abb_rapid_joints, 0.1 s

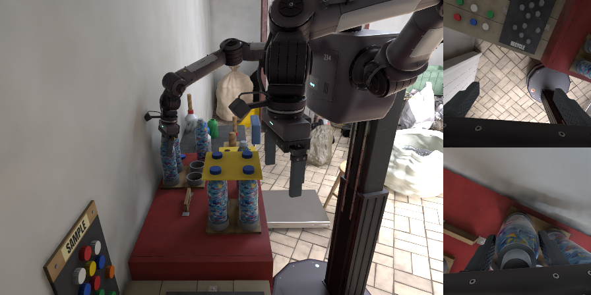R joints 93 27 -116 56 -59 13 108, 668 -248 1070, 19 5 -98, 27 -96 0, 62. L joints -17 135 11 97 -72 41 116, 455 428 1309, 0 0 -100, 0 -100 0, 110. Torso joints 928. Base. Camera 665 882 1602, -18 -88 -43, -97 22 -4
T_ROB_R: MoveAbsJ [93.0,27.2,-116.4,55.6,-59.0,12.6,107.9], vmax, fine, tool0;
T_ROB_R: g_MoveTo 62.3;
T_ROB_L: MoveAbsJ [-17.0,135.3,11.4,96.9,-71.7,41.0,115.6], vmax, fine, tool0;
T_ROB_L: g_MoveTo 110.0;
Set_torso [928.5];
Set_base [0.0,0.0,0.0];

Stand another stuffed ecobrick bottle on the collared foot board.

T_ROB_R: MoveAbsJ [92.9,27.1,-116.4,55.5,-59.0,12.7,107.8], vmax, fine, tool0;
T_ROB_R: g_MoveTo 74.0;
